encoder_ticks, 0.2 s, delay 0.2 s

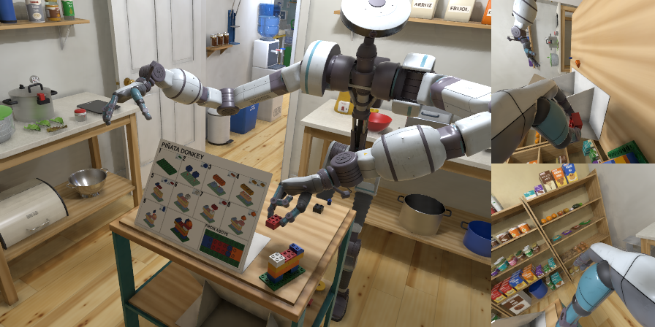R joints 22 59 30 92 78 -59 44, 680 -692 1145, 52 62 -59, 76 -65 0, 119, tips 21 -14 152, 30 130 154, 6 130 155. L joints 121 38 -123 113 5 -17 26, 734 -29 995, 79 -15 -60, 19 98 0, 13, tips 21 -35 153, 23 -81 154, 9 -55 79. Torso joints 493. Base. Camera 1573 312 1628, -78 -43 -45, -51 86 6
2296,2724,2393,3096,2940,1374,2549,119,21,-14,152,30,130,154,6,130,155,3427,2477,651,3331,2102,1855,2340,13,21,-35,153,23,-81,154,9,-55,79,493,0,0,2048

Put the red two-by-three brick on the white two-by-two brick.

2295,2725,2394,3096,2940,1373,2549,119,21,-14,152,30,130,154,6,130,155,3441,2473,629,3128,2098,2148,2307,0,23,-54,148,26,-63,149,9,-55,80,493,0,0,2048
